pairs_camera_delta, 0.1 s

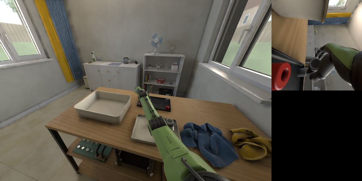R 51 20 932, 40 11 91, -72 -57 38, 66, tips 14 6 124, 24 87 126, 6 87 125, -10 41 64. Base. Head -35 28. Camera 1284, 0 -88 -47

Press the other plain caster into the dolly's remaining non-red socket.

position x=+0 y=+0 z=+0 grip=-1 thumb thumb_x=+0 thumb_y=+1 thumb_z=+0 index index_x=+0 index_y=+0 index_z=+0 middle middle_x=-1 middle_y=-1 middle_z=+0 ring ring_x=+0 ring_y=+0 ring_z=+2 | base forward=+0 left=+0 turn_left=+0.0
